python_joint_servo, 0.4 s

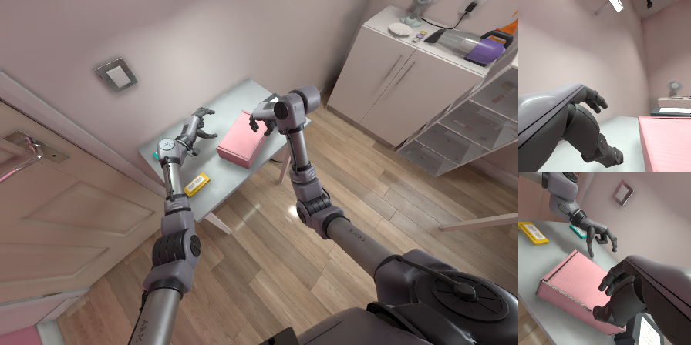R joints 35 2 101 26 -99 -26, 607 -205 139, 9 4 -99, 79 61 10, 27, tips 15 25 124, 22 67 126, 5 68 125, -11 40 66, -27 37 60. L joints 47 -11 50 67 -42 -42, 748 -48 99, 28 -77 -57, -75 19 -63, 78, tips 15 -1 124, 25 -93 126, 5 -93 126, -11 -40 66, -27 -38 59. Torso joints 456. Base. Camera 216 -25 668, 39 -17 -90, -40 -91 0
right.servo_j([0.616, 0.029, 1.771, 0.446, -1.732, -0.452])
right.gripper.move(0.027)
right.move_thumb(0.015, 0.025, 0.124)
right.move_index(0.022, 0.067, 0.126)
right.move_middle(0.005, 0.068, 0.125)
right.move_ring(-0.011, 0.040, 0.066)
right.move_little(-0.027, 0.037, 0.060)
left.servo_j([0.816, -0.190, 0.871, 1.176, -0.728, -0.733])
left.gripper.move(0.078)
left.move_thumb(0.015, -0.001, 0.124)
left.move_index(0.025, -0.093, 0.126)
left.move_middle(0.005, -0.093, 0.126)
left.move_ring(-0.011, -0.040, 0.066)
left.move_little(-0.027, -0.038, 0.059)
torso.move(0.456)
base.move(0.000, 0.000, 0.000)

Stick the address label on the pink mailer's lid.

right.servo_j([0.405, 0.360, 1.879, 0.795, -1.265, -0.372])
right.gripper.move(0.026)
right.move_thumb(0.015, 0.026, 0.124)
right.move_index(0.022, 0.068, 0.125)
right.move_middle(0.005, 0.067, 0.125)
right.move_little(-0.027, 0.038, 0.060)
left.servo_j([0.818, -0.190, 0.865, 1.180, -0.726, -0.737])
left.gripper.move(0.077)
left.move_index(0.025, -0.092, 0.126)
left.move_middle(0.005, -0.094, 0.126)
